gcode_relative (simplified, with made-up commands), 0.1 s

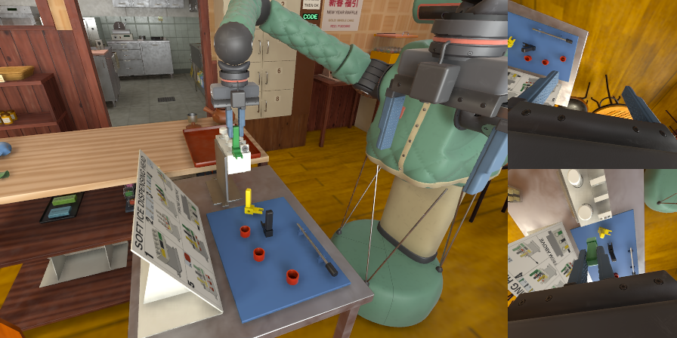R 759 -40 256, 1 0 -100, -99 16 0, 17. L 674 389 366, 0 0 -100, 0 100 0, 110. Base. Camera 993 564 519, -37 -78 -50, -91 42 1

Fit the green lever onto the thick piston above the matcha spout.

T1 G91 G1 X-10.1 Y-8.7 Z8.8 A0.1 B0.1 C-5.9 S0.0
